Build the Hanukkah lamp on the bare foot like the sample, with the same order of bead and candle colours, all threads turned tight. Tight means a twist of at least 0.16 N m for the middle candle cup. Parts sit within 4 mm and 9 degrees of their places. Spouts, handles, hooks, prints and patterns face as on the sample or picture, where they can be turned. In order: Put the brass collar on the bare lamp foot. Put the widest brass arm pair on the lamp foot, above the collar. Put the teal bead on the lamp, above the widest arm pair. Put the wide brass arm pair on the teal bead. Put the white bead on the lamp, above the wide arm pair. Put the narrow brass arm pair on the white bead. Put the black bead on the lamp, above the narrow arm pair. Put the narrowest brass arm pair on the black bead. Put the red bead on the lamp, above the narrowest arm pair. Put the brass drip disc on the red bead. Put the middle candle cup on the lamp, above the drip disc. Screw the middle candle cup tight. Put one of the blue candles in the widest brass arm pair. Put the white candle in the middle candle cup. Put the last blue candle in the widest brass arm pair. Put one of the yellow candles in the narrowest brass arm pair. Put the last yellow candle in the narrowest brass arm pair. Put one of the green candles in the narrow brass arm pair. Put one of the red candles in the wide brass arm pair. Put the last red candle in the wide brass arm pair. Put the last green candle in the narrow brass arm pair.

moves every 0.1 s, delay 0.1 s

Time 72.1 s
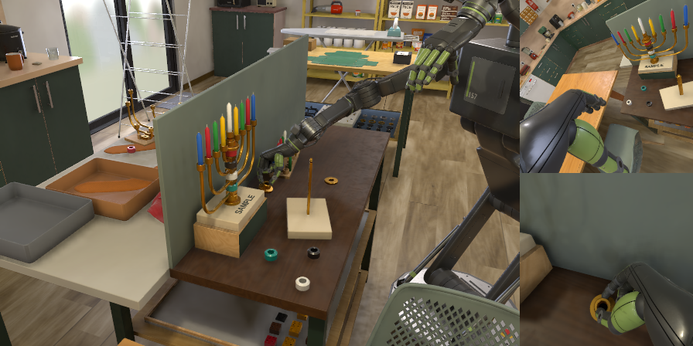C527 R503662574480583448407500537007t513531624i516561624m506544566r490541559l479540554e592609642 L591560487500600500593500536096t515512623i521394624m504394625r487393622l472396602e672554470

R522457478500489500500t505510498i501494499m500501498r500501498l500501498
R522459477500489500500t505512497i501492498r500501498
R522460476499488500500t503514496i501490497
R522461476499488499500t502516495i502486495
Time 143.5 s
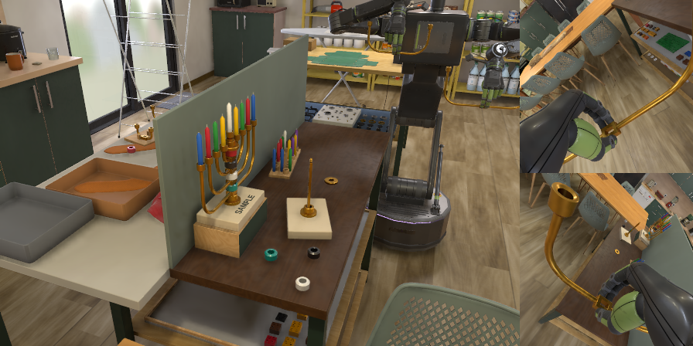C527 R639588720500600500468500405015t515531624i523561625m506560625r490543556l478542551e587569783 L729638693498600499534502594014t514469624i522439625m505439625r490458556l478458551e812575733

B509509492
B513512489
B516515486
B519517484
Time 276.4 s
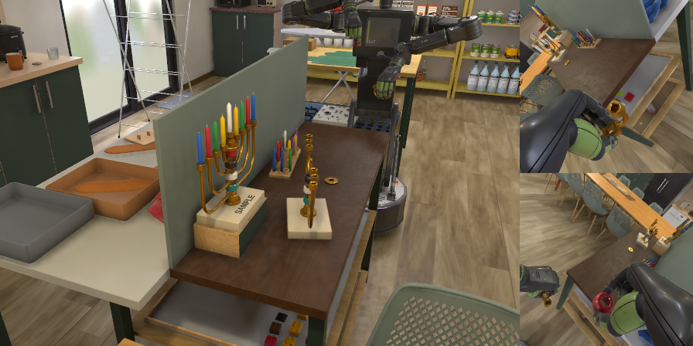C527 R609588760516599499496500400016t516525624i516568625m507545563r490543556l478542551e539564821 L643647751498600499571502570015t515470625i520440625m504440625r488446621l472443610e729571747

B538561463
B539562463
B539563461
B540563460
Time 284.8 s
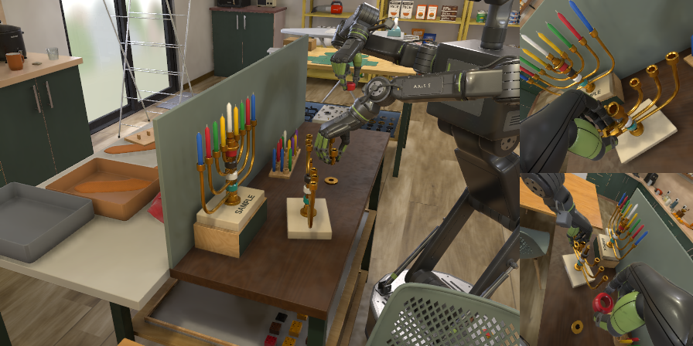C527 R566587587510599487422500438016t515525624i516567625m507545563r490543556l478542551e578568680 L541620524498600502600502490015t515470625i521440625m504440625r488447621l472443610e632558483

L471490488
L483501492500500501500
L493503496
hold
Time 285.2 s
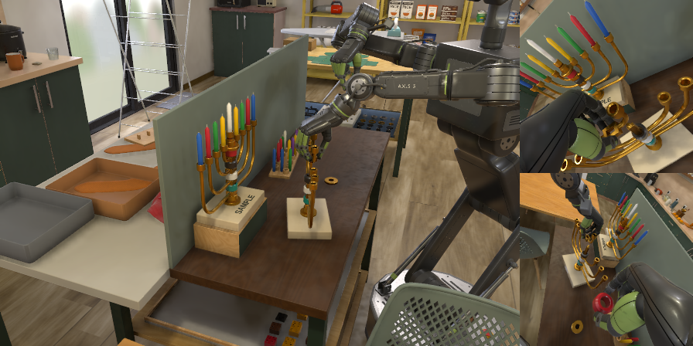C527 R566588587510599487422500438016t515525624i516567625m507545563r490543556l478542551e578569680 L532618521498600502599502490015t515470625i521440625m504440625r488447621l472443610e628561487

Lt504470488i499517493m500512494
hold
L502499501
L502498507497497500500t503469488m501511495
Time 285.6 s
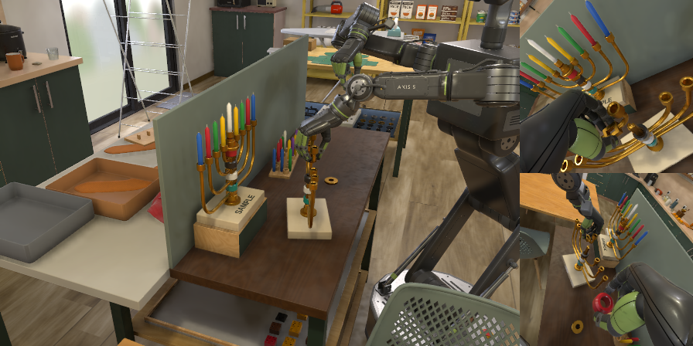C527 R566587587510599487422500438016t515525624i516567625m507545563r490543556l478542551e578568680 L532618521497600502599503490015t516470625i522440625m503441625r488447621l472443610e628561488

L502498515495494500500
L502500518495494500500
L502503516495495500500
L502507508497497500500
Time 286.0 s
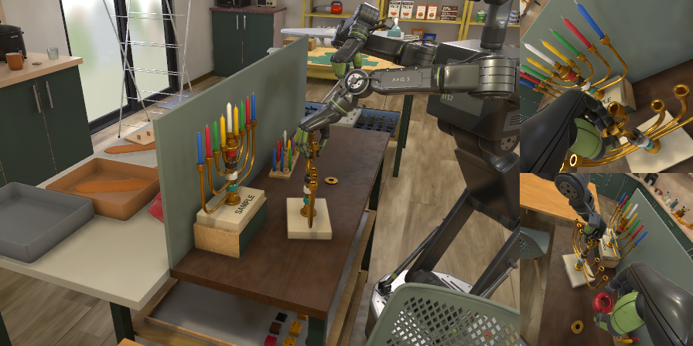C527 R566587587510599487422500438016t515525624i516567625m507545563r490543556l478542551e578568680 L532619526498600496600502497015t516470625i522440625m503441625r488447621l472443610e625558492

L502509502
L502509499
L502509499
L502512499
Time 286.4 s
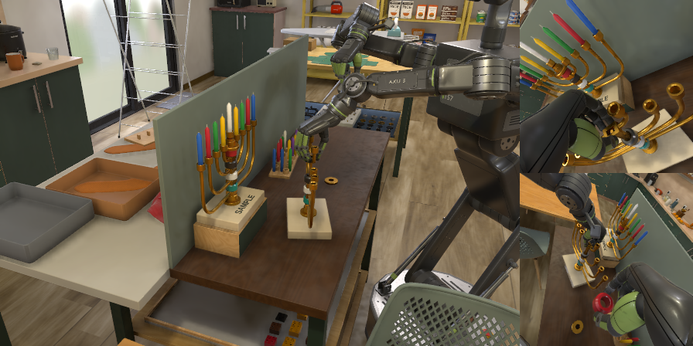C527 R566588587510599487422500438016t515525624i516567625m507545563r490543556l478542551e578568679 L532624527498600494600502499015t516470625i522440625m503441625r488447621l472443610e624559494

L502514500e496505503
L502517500
L502517500
L502514499
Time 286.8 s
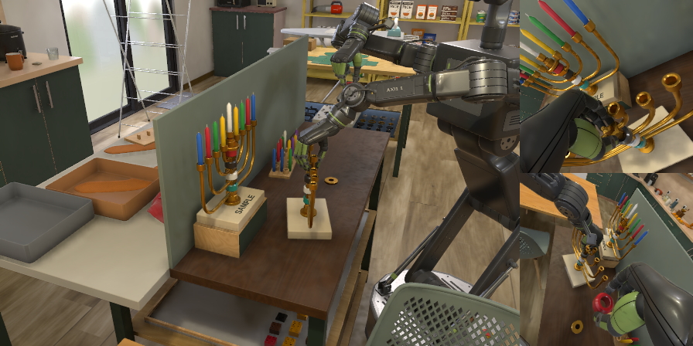C527 R566587587510599487422500438016t515525624i516567625m507545563r490543556l478542551e578568680 L532631528498600494600502499015t515470625i522440625m503440625r488447621l472443610e623562494

L502509499
L502504499
hold
L502499500
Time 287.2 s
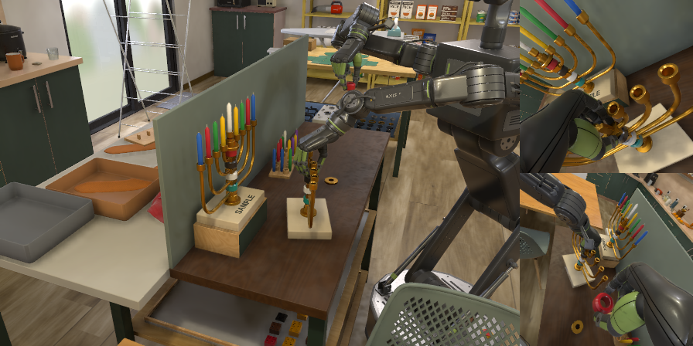C527 R566587587510599487422500438016t515525624i516567625m507545563r490543556l478542551e578568679 L532634527498600494600502499015t515470625i522440625m503440625r488447621l472443610e622564494

hold
Lt502476492i498513495m501508496r500501500
Lt500492498i499505499m500503499r500501500
Lt500501500i500499500m500499500r500499500l500499500
Lt500503500i501497500m500497500r500497500l500496500
Lt500505500i501496500m500495500r500495500l500494500
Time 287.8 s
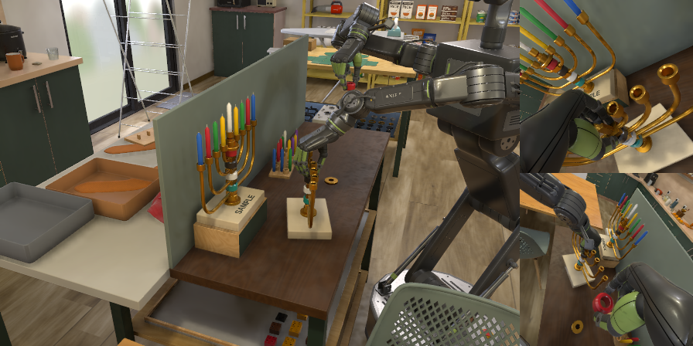C527 R566587587510599487422500438016t515525624i516567625m507545563r490543556l478542551e578568679 L532634528498600494600502499017t515471625i521439625m503439625r488447621l472443610e622564494

Lt500508500i500490500m500490500r500486500l500485500
Lt500505500i499492500m501493500r500489500l499488500
Lt500501500i499496500r500489500l500492500
hold
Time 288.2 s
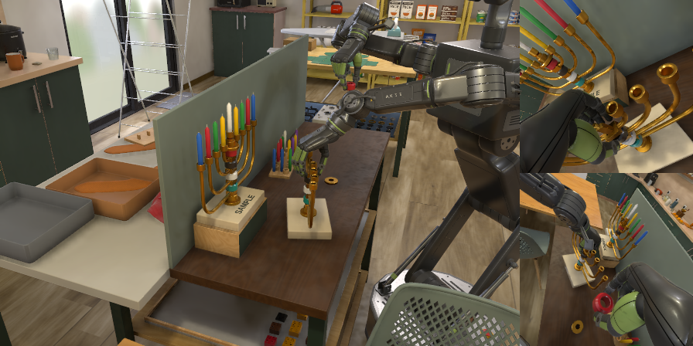C527 R566587587510599487422500438016t515525624i516567625m507545563r490543556l478542551e578568679 L532634528498600494600502499034t515478625i522429625m504430625r488434621l472429610e622564494

hold
L501497499
L501487498
L502474496500501500500
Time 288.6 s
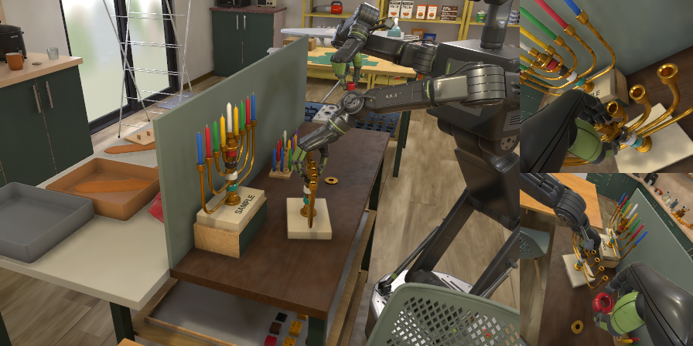C527 R566587587510599487422500438016t515525624i516567625m507545563r490543556l478542551e578568679 L532634528498600494600502499033t515477625i521429625m504430625r488429621l472427610e622564494

L505461497501504499500
L510455502501506499500e510480495
L519464515501508500500e511479495
L528480530501509500500e509484496
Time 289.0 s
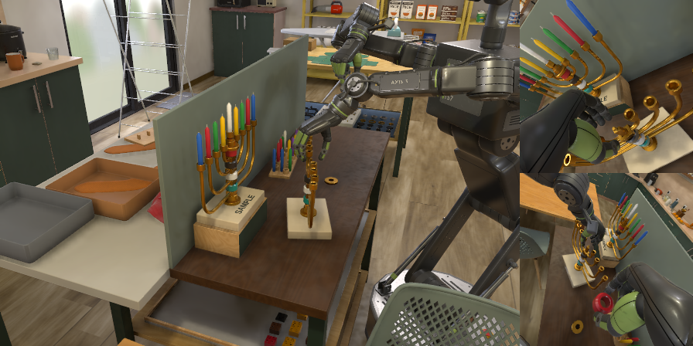C527 R566587587510599487422500438016t515525624i516567625m507545563r490543556l478542551e578568679 L534617528498600495600502493033t515477625i521429625m504430625r488429621l472427610e627555491

L532499539501508499500e505491499
L531513541501506499500e499496504
L528522542501506499500e494501507
R501499499 L525525541501506499500e491504510
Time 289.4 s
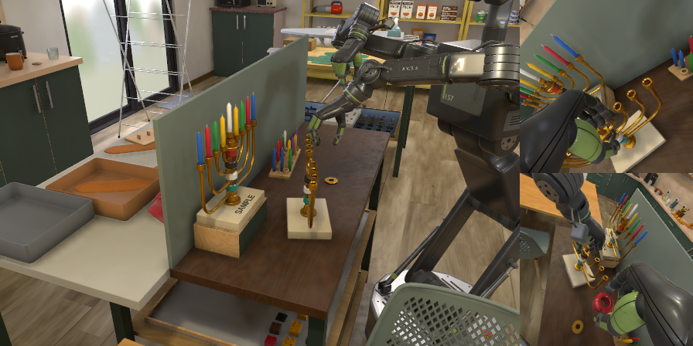C527 R566587587510599487422500438016t515525624i516567625m507545563r490543556l478542551e578568680 L547618545498600496598501481033t515477625i521429625m504430625r488429621l472427610e627552492

L523528541502506499500
L521530540502506499500
L518532539501506500500
R500499498 L516535538501506500500
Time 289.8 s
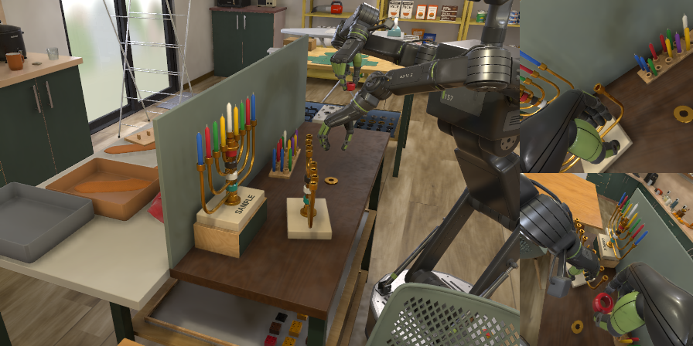C527 R566588587510599487422500438016t515525624i516567625m507545563r490543556l478542551e578569679 L555629560499600498596500474033t515477625i521429625m504430625r488429621l472427610e623555497

R494503490 L515538536501505500500e482524522
R486509479 L513541532501504500500e484528520
R478514468 L510544525501504500500e486534518
R472518462 L507546517501503500500e490537513
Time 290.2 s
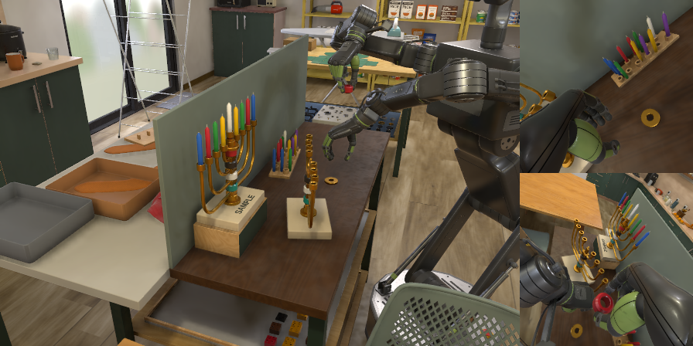C527 R561590581510599487422500438016t515525624i516567625m507545563r490543556l478542551e574569672 L562648578500600499594500466033t515477625i521429625m504430625r488429621l472427610e615569507

R469520458 L505539509e494537508
R469519459 L503527503e499533501
R470519460 L502514500e501520498
R470519460 Le500507500
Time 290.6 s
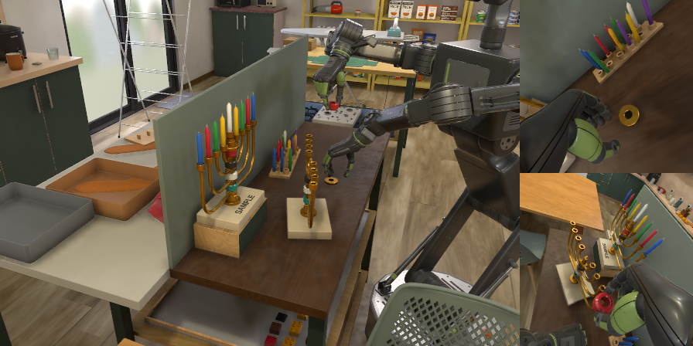C527 R549598566511599488422501438016t515525624i516567625m507545563r490543556l478542551e569572660 L563663581500600500593500464033t515477625i521429625m504430625r488429621l472427610e613581509

R469519460 L501498500
R469521459
R470520458
R474521460499500502500
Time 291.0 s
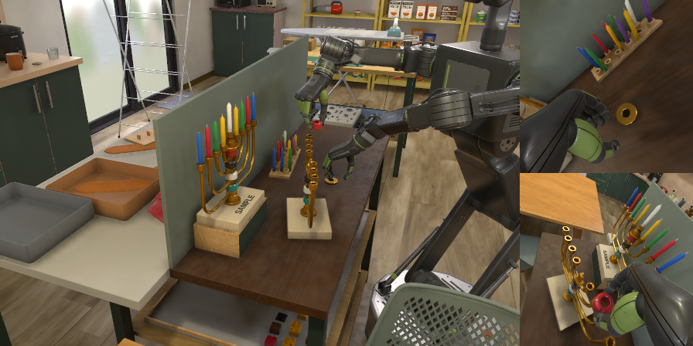C527 R533608546511599488422501438016t515525624i516567625m507545563r490543556l478542551e565577638 L563664581500600500593500464033t515477625i521429625m504430625r488429621l472427610e613582508

R484519467
R495515478
R501508489
hold
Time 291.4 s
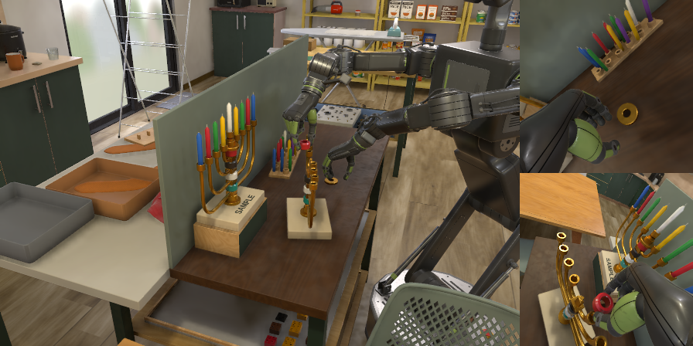C527 R527616534510599488422500437016t515525624i516567625m507545563r490543556l478542551e565580628 L563664581500600500593500464033t515477625i521429625m504430625r488429621l472427610e613582508

hold
hold
hold
hold
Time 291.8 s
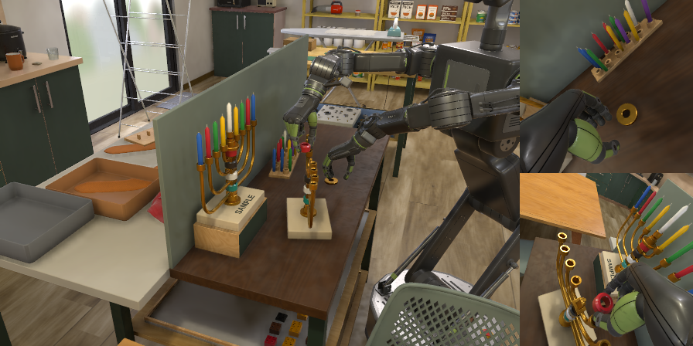C527 R527616534509599487422499438016t515525624i516567625m507545563r490543556l478542551e565580628 L563664581500600500593500464033t515477625i521429625m504430625r488429621l472427610e613582509

Li500499501m500501500
Lt500508501i499490502m500509494r500505498l501501499
Lt500520501i497477501m501522478r500519487l503514495
Lt500529499i495472499m502522463r502530467l506529481
Lt500526497i495477496m502514461r502522456l506529463
